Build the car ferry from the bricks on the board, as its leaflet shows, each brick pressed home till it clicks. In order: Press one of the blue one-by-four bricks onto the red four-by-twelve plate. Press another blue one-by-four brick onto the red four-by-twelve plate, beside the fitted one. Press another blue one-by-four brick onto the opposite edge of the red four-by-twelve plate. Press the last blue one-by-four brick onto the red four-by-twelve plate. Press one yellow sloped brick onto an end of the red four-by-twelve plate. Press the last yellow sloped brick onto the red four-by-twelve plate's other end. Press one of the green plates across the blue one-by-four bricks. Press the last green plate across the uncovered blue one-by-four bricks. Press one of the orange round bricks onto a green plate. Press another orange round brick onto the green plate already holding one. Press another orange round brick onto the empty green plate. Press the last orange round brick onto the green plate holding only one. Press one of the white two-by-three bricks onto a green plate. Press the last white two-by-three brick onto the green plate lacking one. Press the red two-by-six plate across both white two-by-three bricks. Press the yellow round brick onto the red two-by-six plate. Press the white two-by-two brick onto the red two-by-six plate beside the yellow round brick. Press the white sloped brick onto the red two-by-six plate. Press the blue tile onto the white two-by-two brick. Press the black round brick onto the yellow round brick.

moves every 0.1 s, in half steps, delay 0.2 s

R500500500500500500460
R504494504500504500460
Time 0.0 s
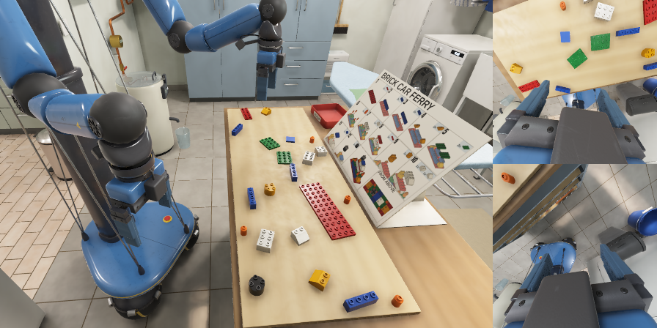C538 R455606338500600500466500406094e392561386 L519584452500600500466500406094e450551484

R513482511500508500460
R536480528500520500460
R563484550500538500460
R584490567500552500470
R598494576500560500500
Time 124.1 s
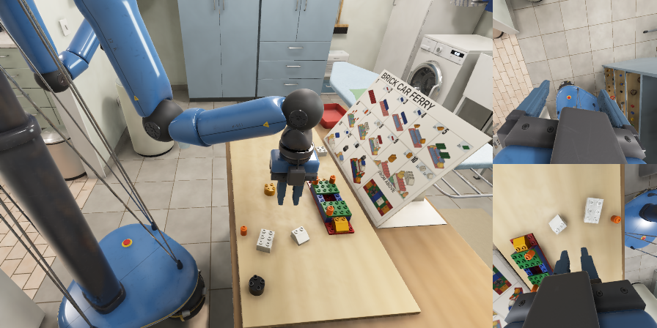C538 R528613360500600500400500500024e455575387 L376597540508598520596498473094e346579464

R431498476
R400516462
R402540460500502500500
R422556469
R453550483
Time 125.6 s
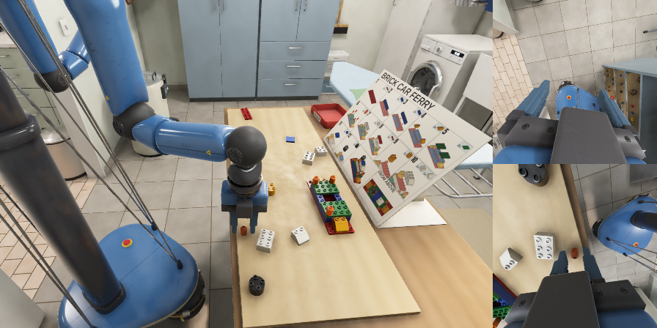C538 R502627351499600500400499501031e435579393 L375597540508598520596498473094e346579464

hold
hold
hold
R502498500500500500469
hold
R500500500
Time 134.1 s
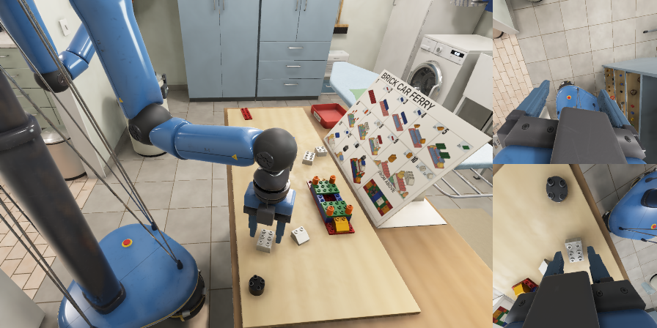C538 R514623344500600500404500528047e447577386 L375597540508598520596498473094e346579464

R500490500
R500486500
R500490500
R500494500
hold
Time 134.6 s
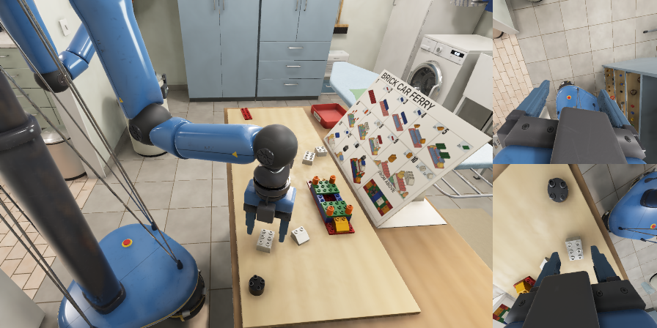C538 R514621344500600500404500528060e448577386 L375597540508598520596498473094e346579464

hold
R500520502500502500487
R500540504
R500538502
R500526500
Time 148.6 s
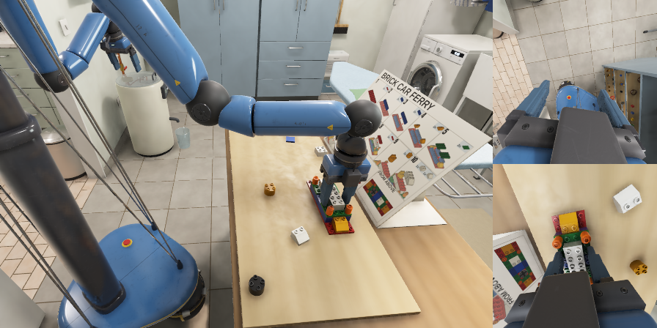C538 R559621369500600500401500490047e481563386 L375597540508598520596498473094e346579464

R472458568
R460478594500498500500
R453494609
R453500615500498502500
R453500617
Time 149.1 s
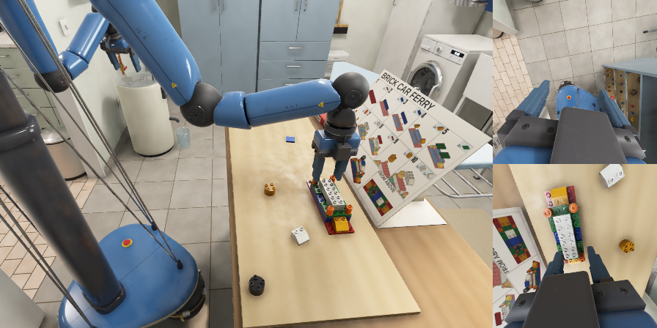C538 R554611384500600500401500489047e475567392 L375597540508598520596498473094e346579464

R451500617502498500500
R451502617502496500500
R451502615
R451502615
R453500617502498500500
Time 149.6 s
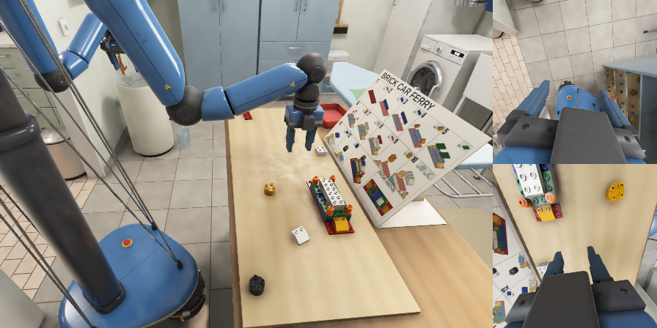C538 R541611416500600499401500486047e464572402 L375597540508598520596498473094e346579464

R453500617502496500500
R451500617
R451500617500498502500
R453500617500496502500
R453500617502496500500
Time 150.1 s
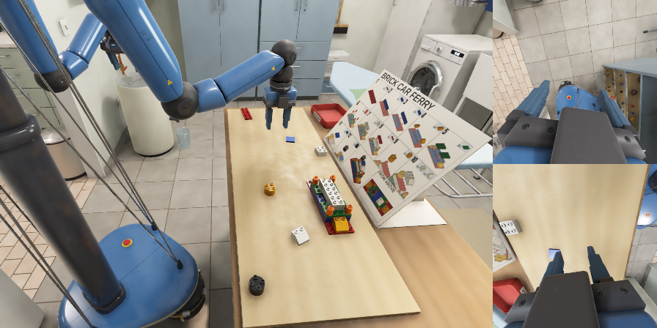C538 R527611449500600500401500484047e460573412 L375597540508598520596498473094e346579464

R453500617
R453504615502498500500
R453512615
R453528611502498500500
R458548604502498500500
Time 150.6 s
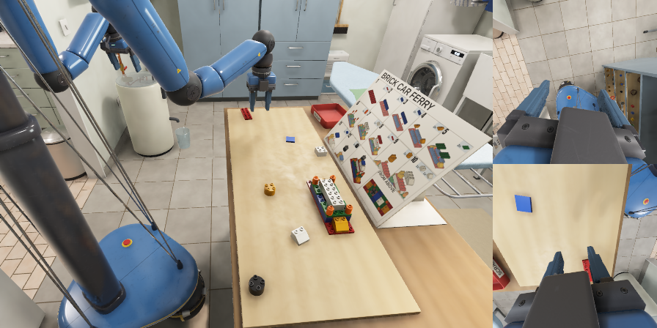C538 R514612481500600499402500481047e460569425 L375597540508598520596498473094e346579464

R467552580502498500500
R481538547
R493520522
R498508506
hold
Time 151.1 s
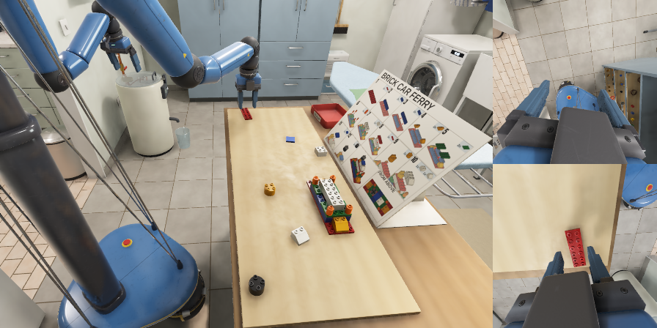C538 R505622505500600499402500480047e460563439 L375597541508598520596498473094e346579464

hold
hold
R498516500
R496534500
R498532500
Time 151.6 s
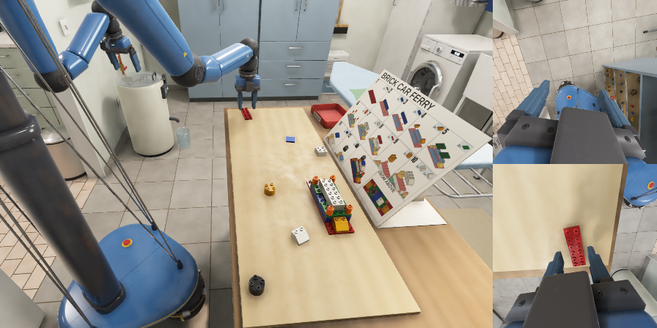C538 R504624506500600500402500480047e460562439 L375597540508598520596498473094e346579464

R500522500
R500512498
hold
hold
hold
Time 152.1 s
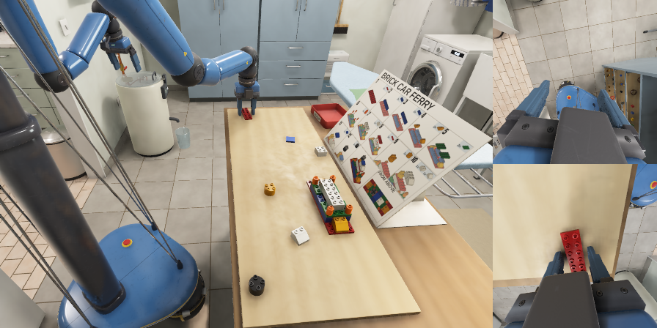C538 R504630506500600500402500480047e460562440 L375597540508598520596498473094e346579464

R500500500500500500460
R500500500500500500460
R500498500500500500460
hold
R500500500500500500460
R500500500500500500469
R500498498
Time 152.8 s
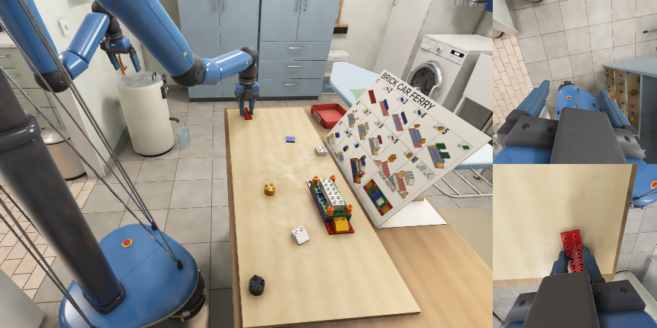C538 R504630506500600500402500480031e460562440 L375597540508598520596498473094e346579464

R503488490
R509474477
R523452447
R537430416500502500500
R544428394
R549438385498504502500
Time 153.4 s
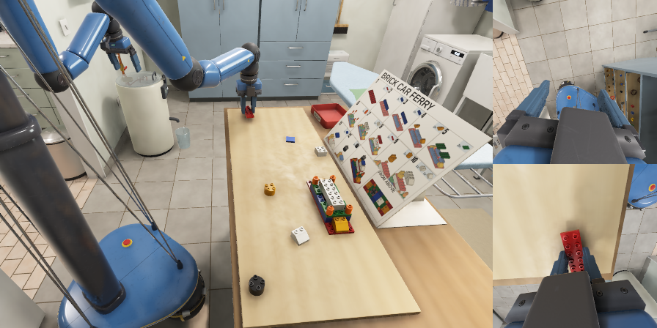C538 R508622498500600501402500480031e459567431 L375597541508598520596498473094e346579464

R549464383
R551486383498502500500
R551498383498502500500
R551500383498504500500
R551500381
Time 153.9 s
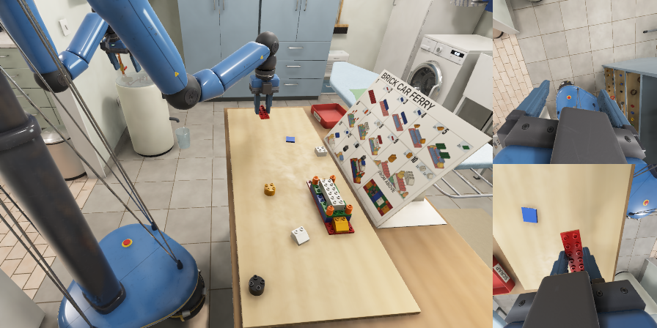C538 R521611466500600501401500483031e460572417 L375597540508598520596498473094e346579464

R549500379498502500500
R551500381498504500500
R551500383
R551500383498502498500
R551500383498502498500
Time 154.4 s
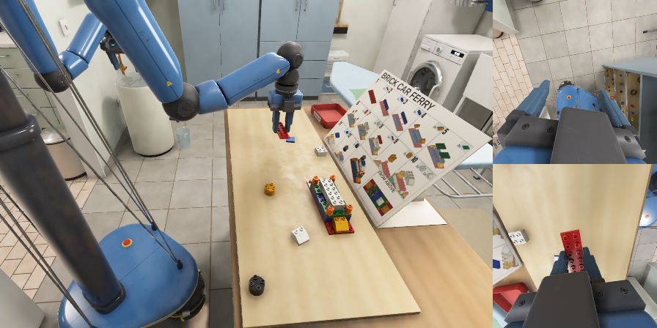C538 R533611436499600501401499486031e461573408 L375597540508598520596498473094e346579464

R551500383498504500500
R551500383
R551500381500502500500
R551502383500502498500
R547506393498504498500
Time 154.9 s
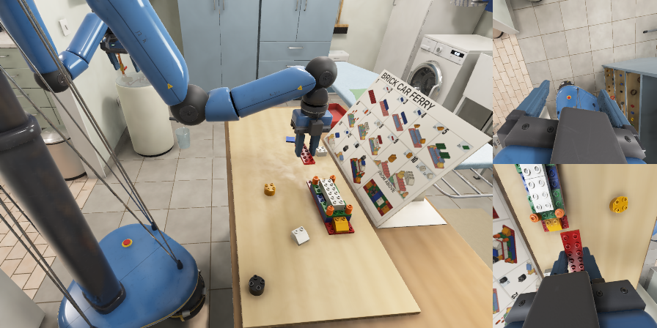C538 R547611403499600500401499488031e469570398 L375597540508598520596498473094e346579464

R542512406
R528516436
R514516467
R507510488
R502502498
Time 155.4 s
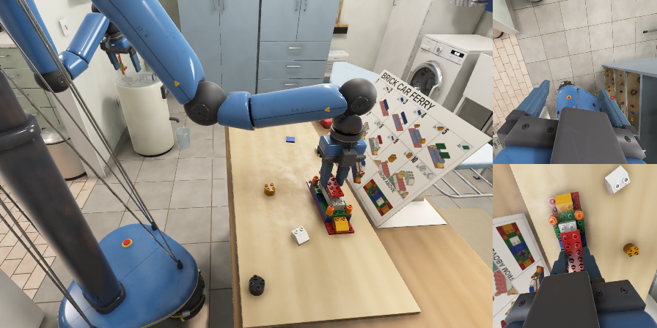C538 R558614376500600500400500490031e480564388 L375597540508598520596498473094e346579464

hold
hold
R500504500
R498508500
R498506500
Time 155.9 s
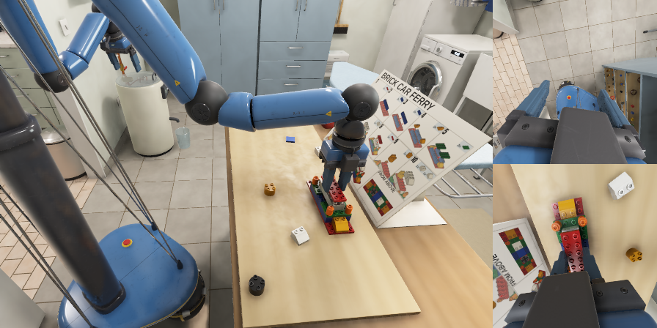C538 R559615375500600500400500490031e480564388 L375597540508598520596498473094e346579464

R500504500
R500504500
R500504500
R500510500
R500516500
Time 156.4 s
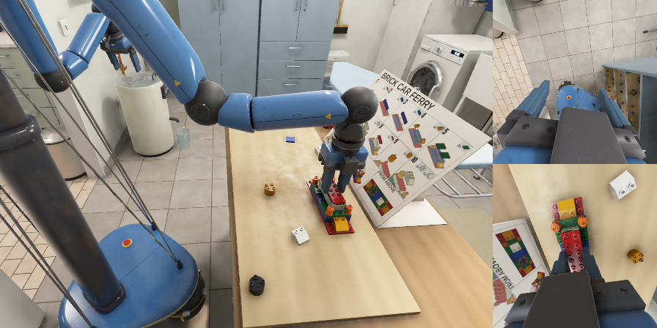C538 R559617375500600500400500490031e480564388 L375597540508598520596498473094e346579464

R500524500
R500532500
R500536500
R500536500
R500520500
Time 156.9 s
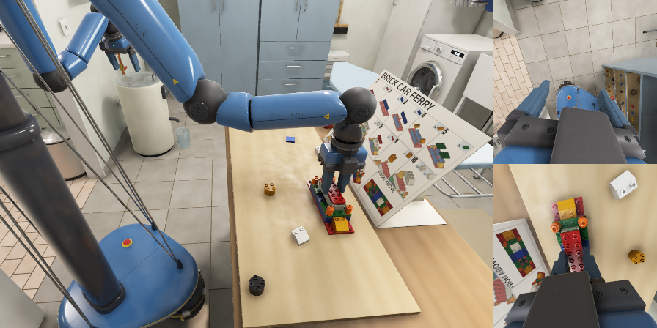C538 R559617375501600500400501490031e480564388 L374597541508598520596498473094e346579464

R500506500
R500502500
hold
hold
hold
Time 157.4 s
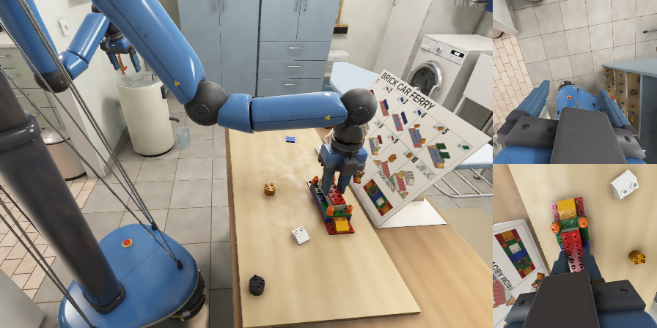C538 R559618375501600500400500490031e480564388 L375597540508598520596498473094e346579464

R498502502502500502510
hold
hold
hold
R498502500
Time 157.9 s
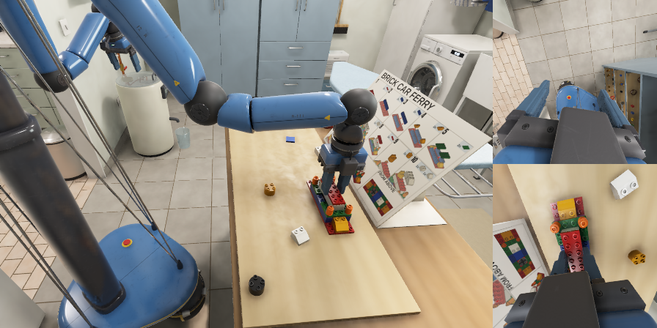C538 R559618375500600500400500490031e480564388 L375597540508598520596498473094e346579464

hold
R500492500
R498478500
R482464505500498500500
R453454513500496500500
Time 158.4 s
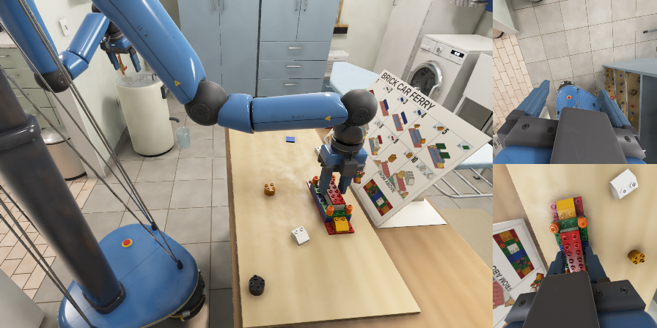C538 R559617375500600500400500490041e480564388 L375597540508598520596498473094e346579464

R420470525500492500500
R388506535500490500500
R373540538500488502500
R378562537500488502500
R404560528500490500500
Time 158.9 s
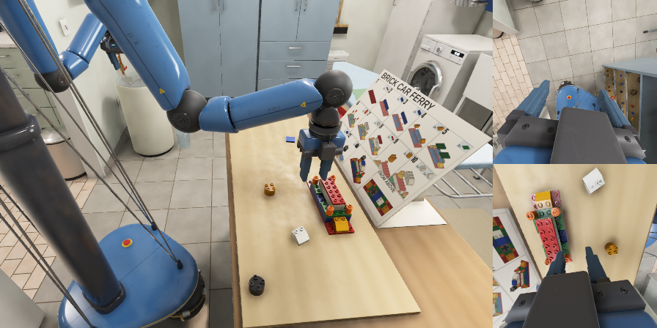C538 R538612381500600500401500484041e458575393 L375597540508598520596498473094e346579464

R443540517500494500500
R476522507
R492510502
hold
hold
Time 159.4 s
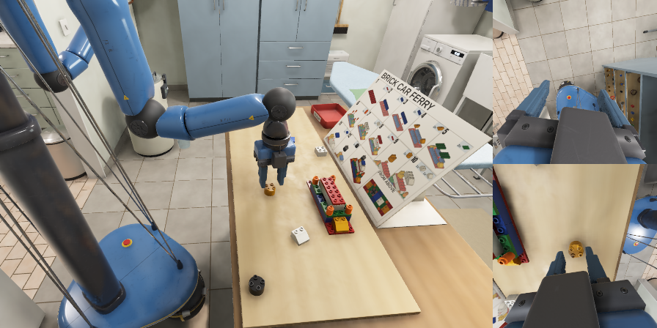C538 R520623387500600500403500478041e442578395 L375597540508598520596498473094e346579464

hold
R498514500500498500506
R498528500
R498526500
R500518500
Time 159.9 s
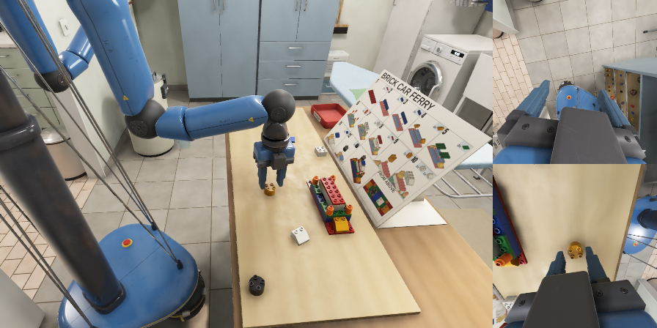C538 R520626387500600500403500477041e441578395 L375597540508598520596498473094e346579464

R500510500
hold
hold
hold
hold
R500500500500500500460
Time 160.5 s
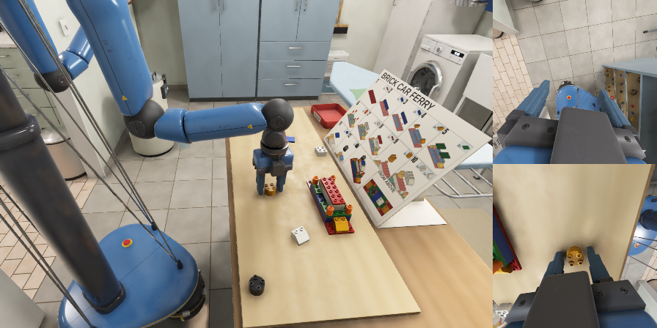C538 R520629387500600500403500477047e441578395 L375597540508598520596498473094e346579464

R500500500500500500460
R500500500500500500460
hold
hold
R500498500500500500466
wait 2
R506494498
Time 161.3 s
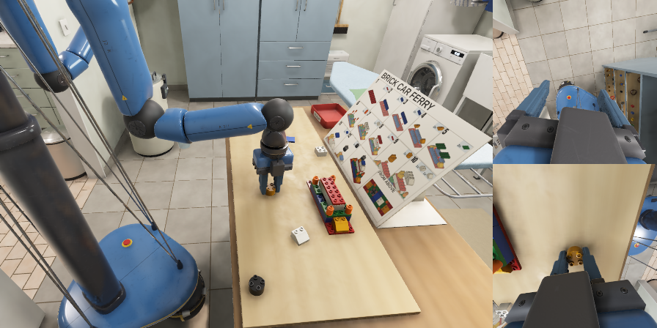C538 R520629387500600500403500477030e441578395 L375597540508598520596498473094e346579464

R516482499500502500500
R542462497500506500500
R581440493500508500500
R613430489500510502500
R629434486500514502500
